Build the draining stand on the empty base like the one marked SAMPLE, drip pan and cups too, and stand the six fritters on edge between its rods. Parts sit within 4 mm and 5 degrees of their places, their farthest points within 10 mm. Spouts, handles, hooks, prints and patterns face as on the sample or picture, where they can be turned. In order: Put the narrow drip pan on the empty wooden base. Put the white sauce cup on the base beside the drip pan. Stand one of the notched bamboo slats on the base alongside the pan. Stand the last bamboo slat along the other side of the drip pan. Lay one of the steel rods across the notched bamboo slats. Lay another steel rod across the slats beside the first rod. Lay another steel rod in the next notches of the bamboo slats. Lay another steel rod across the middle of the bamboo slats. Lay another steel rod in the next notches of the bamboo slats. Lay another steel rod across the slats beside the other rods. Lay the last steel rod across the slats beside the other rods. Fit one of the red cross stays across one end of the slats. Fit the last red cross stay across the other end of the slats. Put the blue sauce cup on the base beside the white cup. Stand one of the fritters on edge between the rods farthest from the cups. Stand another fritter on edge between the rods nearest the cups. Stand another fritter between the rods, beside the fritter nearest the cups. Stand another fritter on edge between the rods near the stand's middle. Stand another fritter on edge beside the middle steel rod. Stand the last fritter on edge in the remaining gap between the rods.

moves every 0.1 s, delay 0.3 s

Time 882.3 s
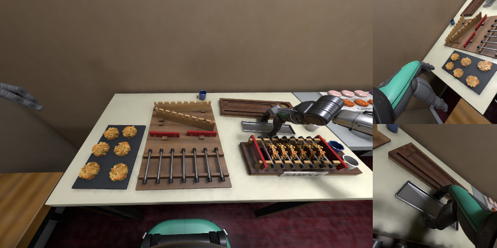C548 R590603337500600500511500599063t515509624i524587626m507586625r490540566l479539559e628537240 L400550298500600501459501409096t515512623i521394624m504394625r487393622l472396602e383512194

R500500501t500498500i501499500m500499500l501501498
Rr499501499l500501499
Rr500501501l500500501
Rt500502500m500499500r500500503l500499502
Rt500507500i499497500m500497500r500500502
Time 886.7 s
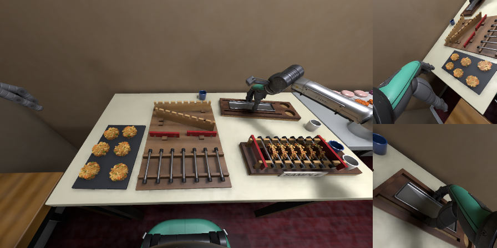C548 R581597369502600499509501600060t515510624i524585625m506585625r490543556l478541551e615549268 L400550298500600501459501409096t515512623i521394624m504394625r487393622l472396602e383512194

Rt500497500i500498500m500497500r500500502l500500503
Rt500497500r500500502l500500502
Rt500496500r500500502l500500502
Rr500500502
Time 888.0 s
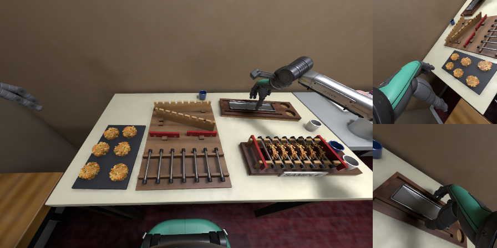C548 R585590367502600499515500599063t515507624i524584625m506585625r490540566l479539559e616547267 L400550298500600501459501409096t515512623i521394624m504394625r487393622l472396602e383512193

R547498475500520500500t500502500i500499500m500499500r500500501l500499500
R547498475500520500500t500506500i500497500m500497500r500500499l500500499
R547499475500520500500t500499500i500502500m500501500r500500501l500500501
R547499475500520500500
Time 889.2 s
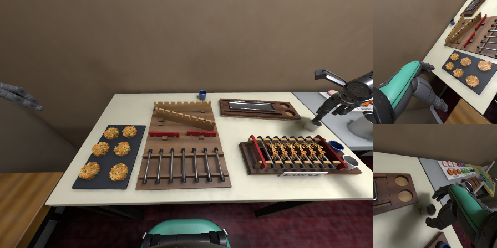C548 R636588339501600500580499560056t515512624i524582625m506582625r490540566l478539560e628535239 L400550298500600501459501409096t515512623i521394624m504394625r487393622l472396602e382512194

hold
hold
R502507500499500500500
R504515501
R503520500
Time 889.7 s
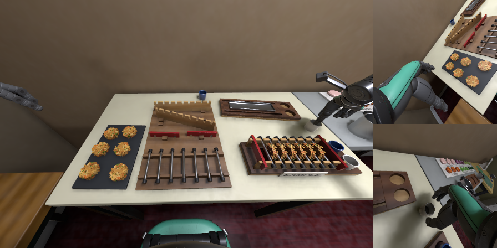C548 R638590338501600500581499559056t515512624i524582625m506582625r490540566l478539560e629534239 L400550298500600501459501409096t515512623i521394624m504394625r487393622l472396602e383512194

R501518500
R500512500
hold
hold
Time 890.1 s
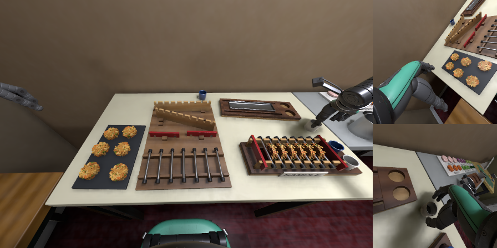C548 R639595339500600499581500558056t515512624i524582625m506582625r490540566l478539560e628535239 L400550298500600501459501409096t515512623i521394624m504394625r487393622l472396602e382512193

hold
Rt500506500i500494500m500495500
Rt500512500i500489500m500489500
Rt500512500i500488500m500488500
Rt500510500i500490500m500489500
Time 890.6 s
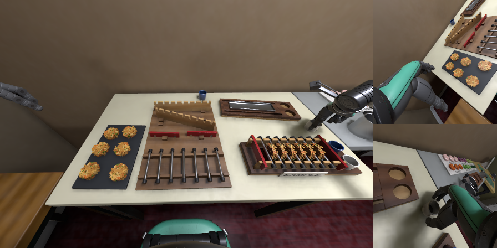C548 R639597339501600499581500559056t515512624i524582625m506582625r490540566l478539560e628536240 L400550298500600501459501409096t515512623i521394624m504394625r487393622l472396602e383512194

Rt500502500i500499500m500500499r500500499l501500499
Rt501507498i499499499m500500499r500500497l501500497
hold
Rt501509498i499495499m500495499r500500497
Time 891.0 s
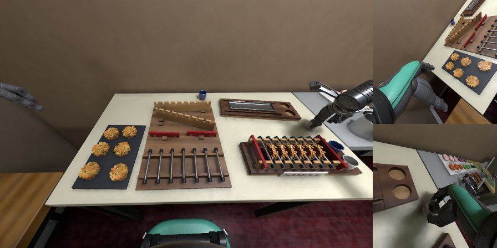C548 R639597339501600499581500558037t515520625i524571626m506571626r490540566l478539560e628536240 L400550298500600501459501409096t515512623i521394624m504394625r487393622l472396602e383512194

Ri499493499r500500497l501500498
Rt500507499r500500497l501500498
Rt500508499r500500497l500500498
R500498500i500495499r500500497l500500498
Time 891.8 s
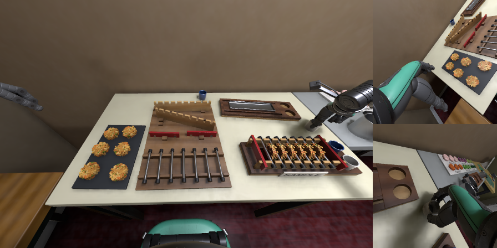C548 R639596339501600499581500558036t515521624i524572625m506572625r490540559l479539554e628536240 L400550298500600501459501409096t515512623i521394624m504394625r487393622l472396602e382512193

R479474529r499501499l500501499
R475479534e489511536
R473491536e486511539
R475502533r500501499l500501499
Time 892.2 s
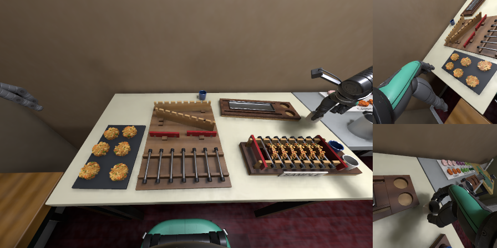C548 R634586345500600499581500559036t515521624i524572625m506572625r490541557l479541552e627538246 L400550298500600501459501409096t515512623i521394624m504394625r487393622l472396602e382512194

R484514521
R494515509
R500512501
hold
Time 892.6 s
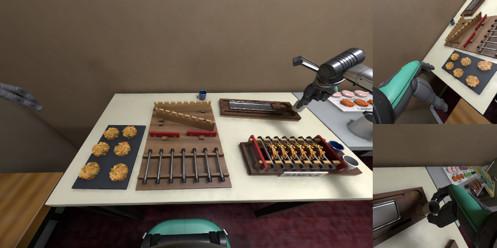C548 R625585357500600499581500559036t515521624i524572625m506572625r490542556l478542551e623542257 L400550298500600501459501409096t515512623i521394624m504394625r487393622l472396602e383512194

hold
hold
R500506499501500500500
R500513498
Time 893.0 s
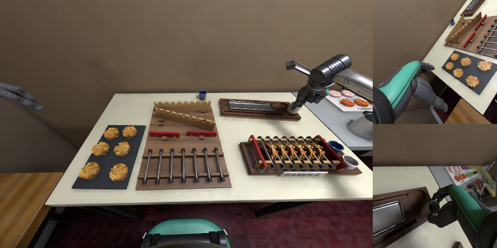C548 R625589358501600499581500559036t515521624i524572625m506572625r490542556l478542551e621543260 L400550298500600501459501409096t515512623i521394624m504394625r487393622l472396602e382512194

R500516497
R500513499
R500508500
hold
hold
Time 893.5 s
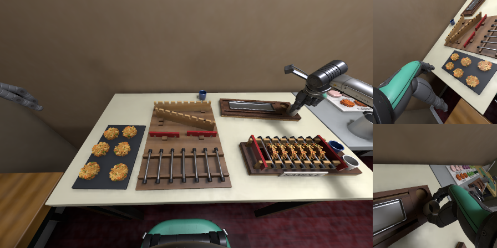C548 R625594358501600500581499559036t515521624i524572625m506572625r490542556l478542551e622544258 L400550298500600501459501409096t515512623i521394624m504394625r487393622l472396602e382512194

hold
Rt501505500i499498500m500498500
Rt500501500i500499500m500499500
Rt500499500i500501500m500501500
Rt500498500i500502500m500502500
Rt500498500i500503500m500503500
Rt500497500i500503500m500503500
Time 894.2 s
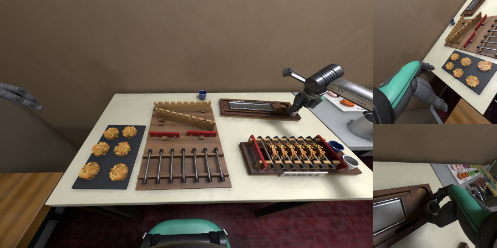C548 R625595358501600500581500558037t515520625i524572625m506572625r490542556l478542551e622545259 L400550298500600501459501409096t515512623i521394624m504394625r487393622l472396602e382512194

Rt500494500i500506500m500506500r500500503l501498502
Rr500499504l500499503
Rr500498508l501498506
Rl500500504
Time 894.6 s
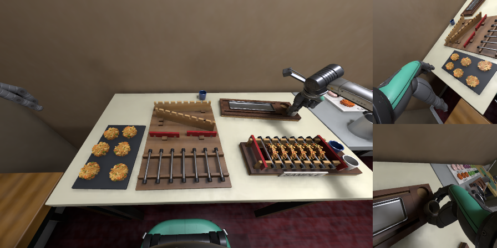C548 R625595358501600500581500558043t515518625i524576625m506575625r490542556l478542551e622545259 L400550298500600501459501409096t515512623i521394624m504394625r487393622l472396602e382512194

Rm500501500l500500502
Rr500500502l500500502
Rr500500502
hold
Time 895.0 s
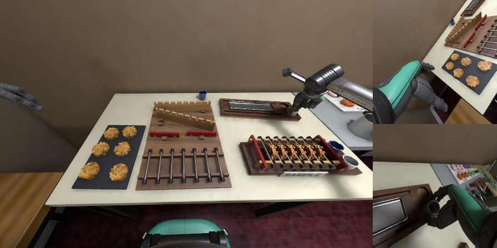C548 R625595358501600500581500558052t515513625i524580625m506580625r490540565l478540557e622545259 L400550298500600501459501409096t515512623i521394624m504394625r487393622l472396602e382512194

Rl500500501
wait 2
R500489500l501499501
R498477499t500503500i500497500m500497500
R486471498500498500500t500509500i500492500m500492500
R472474496500496500500t500512500i500488500m500488500
R457483495500494500500t500511500i500489500m500489500
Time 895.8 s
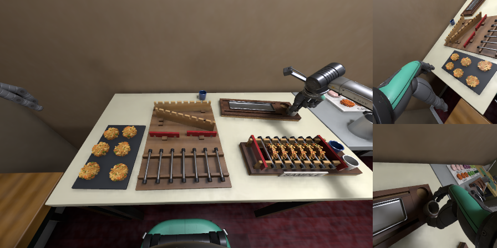C548 R624591358501600500581499558052t515513625i524579625m506580625r490540566l479539559e622544259 L400550298500600501459501409096t515512623i521394624m504394625r487393622l472396602e382512193

R448491494500493500500t500503499i499498499m500498499r500500499
R442497494500492500500t500500499i500499500m500498500r500501500
R442497494500491500500t500500499
R442497494499491501500t501505500i500496500m500496500r500500499l500500499
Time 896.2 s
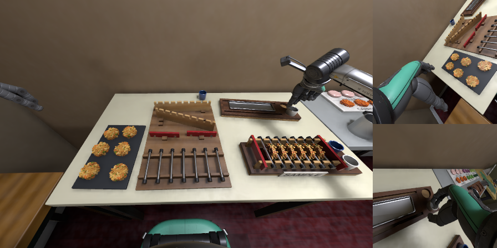C548 R609584356501600501577499564028t515525624i524567625m506568625r490540566l479539559e621543260 L400550298500600501459501409096t515512623i521394624m504394625r487393622l472396602e382512194

R442497493499492501500t501509499i499495499m500495499r500500497l500500497
R442498493499492500500t500502501i500499500m500499500r500499500l500500501
R442498493500492500500t500499500i500499500m500499500r500500501l500500501
R442497494500492500500t499497501i500502501m500502501
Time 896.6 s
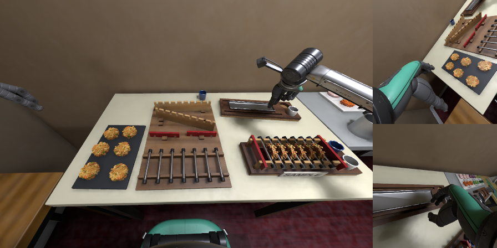C548 R589583354500600500570499572025t515527624i524566625m506566625r490540566l479539559e619544263 L400550298500600501459501409096t515512623i521394624m504394625r487393622l472396602e382512194

R442497494500492500500
R442497494499491500500m500501500
R442498493499491500500
R442498493500492501500e473497526
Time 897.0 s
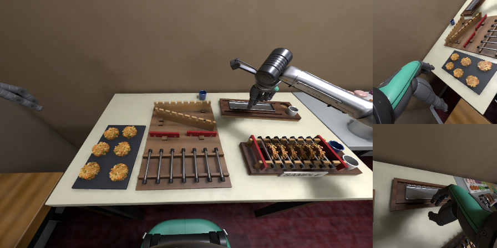C548 R563582351501600501560499580024t515527624i523566625m506566625r490540566l479539559e611548274 L400550298500600501459501409096t515512623i521394624m504394625r487393622l472396602e382512194

R442498493500492501500e472490526
R442498494500492500500e471483526
R442498494500491500500e469486524
R442499494500492500500e466485523
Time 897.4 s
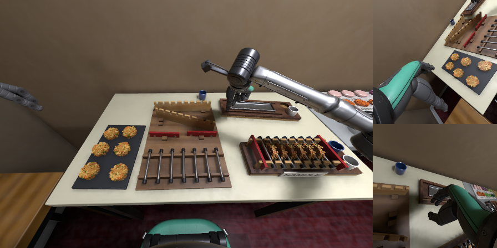C548 R543581348501600500552500585025t515527624i523566626m506566625r490540566l479539559e603549282 L400550298500600501459501409096t515512623i521394624m504394625r487393622l472396602e382512194

R442499493500492501500e462489521
R443500493500492500500
R446501493500492500500e462494515
R460506495500494500500e472492510
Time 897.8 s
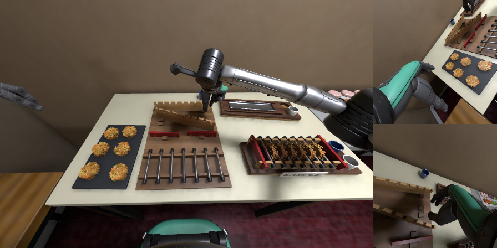C548 R517580346501600500541499591025t515527624i523566626m506566625r490540566l479539559e586541294 L400550298500600501459501409096t515512623i521394624m504394625r487393622l472396602e383512194

R476510497500496501500e484495505
R491509499
hold
hold
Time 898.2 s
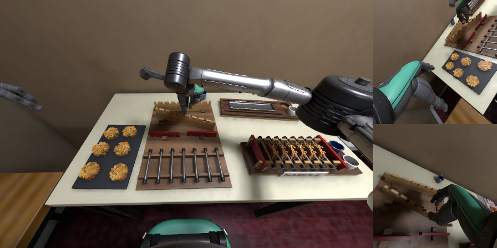C548 R501582344501600500533499594025t515527624i523566626m506566625r490540566l479539559e576539298 L400550298500600501459501409096t515512623i521394624m504394625r487393622l472396602e383512194

hold
hold
R499506500
R498512500
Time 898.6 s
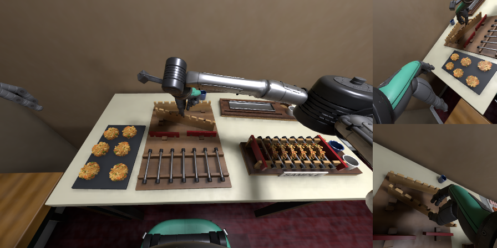C548 R499584344500600500532500595025t515527624i523566626m506566625r490540566l479539559e574539299 L400550298500600501459501409096t515512623i521394624m504394625r487393622l472396602e383512194

R498517500499500500500
R499517501
R500517500
R500514500
R501508500
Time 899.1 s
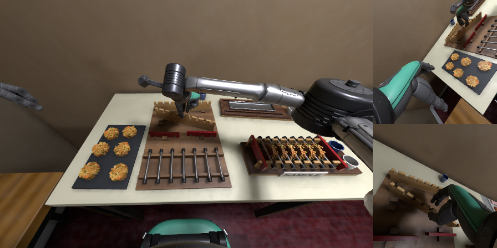C548 R499589344500600499532501595025t515527624i523566626m506566625r490540566l479539559e574542299 L400550298500600501459501409096t515512623i521394624m504394625r487393622l472396602e383512194

hold
hold
hold
Rt500506500i500494500m500495500
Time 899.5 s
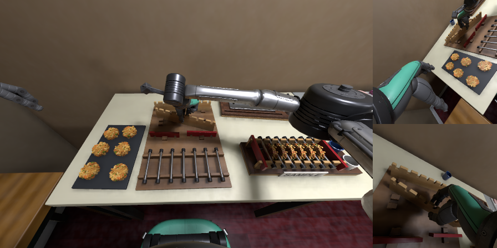C548 R499593344500600499532501595025t515527624i523566626m506566625r490540566l479539559e574543298 L400550298500600501459501409096t515512623i521394624m504394625r487393622l472396602e383512194

hold
Ri500494500m500495500
Rt500505500i500494500m500495500
Rt500504500i500494500m500495500
Rt500505500i500494500m500495500
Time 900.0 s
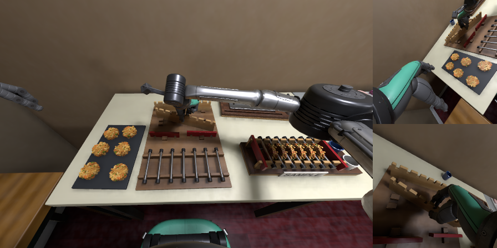C548 R499593344500600499532501595015t515532625i523561626m506562625r490540566l479539559e574543298 L400550298500600501459501409096t515512623i521394624m504394625r487393622l472396602e383512194

Rt500505500i500493500m500495500
R500500499t500500499i500499499m500495500
Rt500504498i499496498m500499499
Rt501510497i499495498m500498498r500500498l500500498
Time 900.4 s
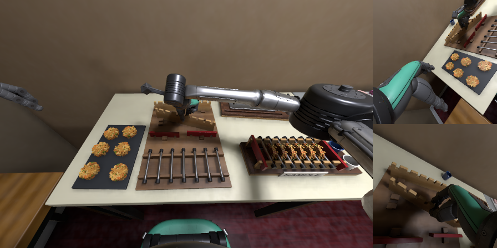C548 R499593344500600499532501595006t515536625i524556626m506557626r490540566l479539559e574543298 L400550298500600501459501409096t515512623i521394624m504394625r487393622l472396602e383512194

R500500500t501512496i499495498r500500497l501500497
Rt501511497
Rt501509497m500497498r500500497l501501497
Ri498494498m500496498r500500497
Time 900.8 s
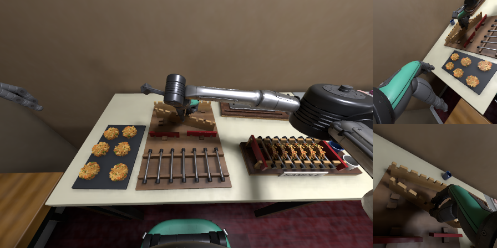C548 R499593344500600499532501595005t515536624i524555626m506556625r490540565l479539558e574543298 L400550298500600501459501409096t515512623i521394624m504394625r487393622l472396602e383512193

Rl500500498
Rr500500497l500500498
hold
R500498500r500501497l500501498
R500488500
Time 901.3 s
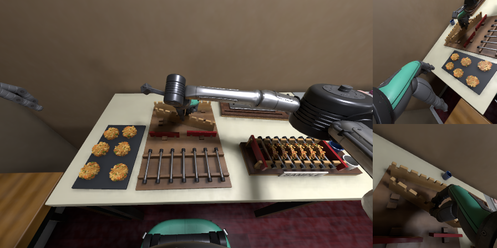C548 R499593344500600499532501595004t515537624i523555626m507556625r490540560l479540554e574543298 L400550298500600501459501409096t515512623i521394624m504394625r487393622l472396602e383512194

R501476500
R508466501500499500500r499501499l500501499
R518465503500498500500
R535471507500497500500
R549481509500496500500r500501499l500501499
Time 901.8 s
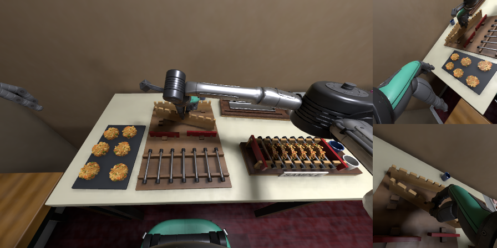C548 R499587344500600499532501595004t515537624i523555626m507556625r490541558l479541552e575540298 L400550298500600501459501409096t515512623i521394624m504394625r487393622l472396602e383512193

R558488511500496500500
R559490511500496500500
R559490511500495499500
R558490511500495499500
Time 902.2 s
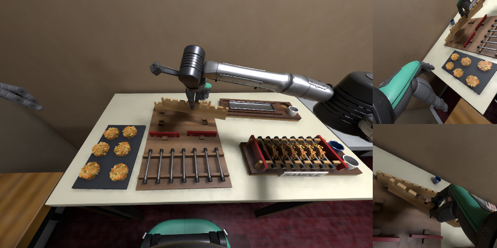C548 R511578346500600499528500596004t515537624i523555626m507556625r490542557l478542552e585536295 L400550298500600501459501409096t515512623i521394624m504394625r487393622l472396602e383512194

R558492511500495500500
R558495511500496500500
R559497511500496500500
R559500511500495500500
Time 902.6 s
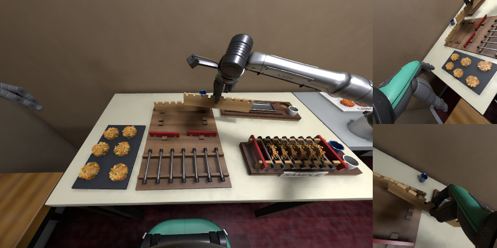C548 R534574351501600500522500598004t515537624i523555626m507556625r490542556l478542551e603535284 L400550298500600501459501409096t515512623i521394624m504394625r487393622l472396602e382512194

R559504512500495500500
R557509511500495500500
R550518510501496500500
R541528508501497499500
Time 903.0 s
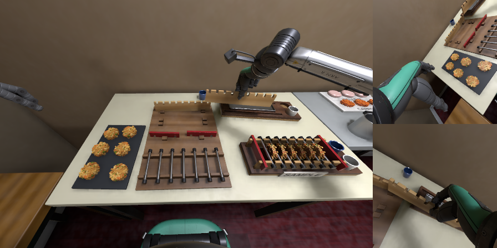C548 R560573356500600499515501599004t515537624i523555626m507556625r490542556l478542551e617535269 L400550298500600501459501409096t515512623i521394624m504394625r487393622l472396602e382512194

R524531505
R510527502
R500516500500500500500
R499506499
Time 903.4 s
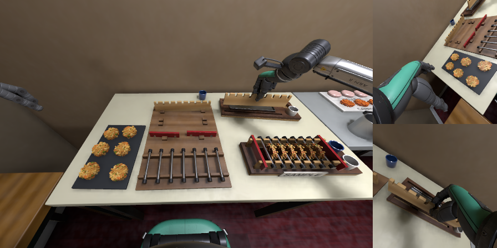C548 R579582359501600500509500600004t515537624i523555626m507556625r490542556l478542551e621537261 L400550298500600501459501409096t515512623i521394624m504394625r487393622l472396602e382512194

hold
R500500499
R500500500
hold
